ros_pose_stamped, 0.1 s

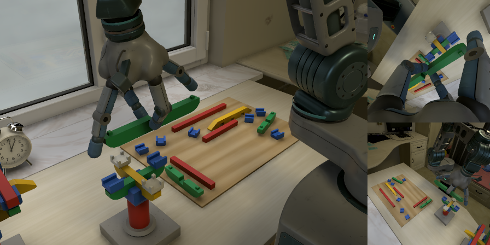R 396 249 267, 0 -21 -98, 100 2 -1, 12, tips 0 -15 157, 112 0 147, 0 16 158, -111 0 148. Base. Camera -33 565 568, 63 -59 -51, -68 -73 1
pose: {position: {x: 0.3961, y: 0.2489, z: 0.2669}, orientation: {x: 0.695, y: 0.712, z: -0.075, w: 0.072}}
gripper: {position: 0.0122}
thumb: {thumb_x: 0.0000, thumb_y: -0.0150, thumb_z: 0.1574}
index: {index_x: 0.1124, index_y: 0.0000, index_z: 0.1474}
middle: {middle_x: 0.0000, middle_y: 0.0163, middle_z: 0.1578}
ring: {ring_x: -0.1113, ring_y: 0.0000, ring_z: 0.1479}
base: {forward: 0.0000, left: 0.0000, turn_left: 0.000}

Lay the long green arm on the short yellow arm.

pose: {position: {x: 0.3954, y: 0.2927, z: 0.2497}, orientation: {x: 0.698, y: 0.709, z: -0.076, w: 0.072}}
gripper: {position: 0.0000}
thumb: {thumb_x: 0.0000, thumb_y: -0.0114, thumb_z: 0.1559}
index: {index_x: 0.1121, index_y: 0.0000, index_z: 0.1470}
middle: {middle_x: 0.0000, middle_y: 0.0096, middle_z: 0.1551}
ring: {ring_x: -0.1112, ring_y: 0.0000, ring_z: 0.1480}
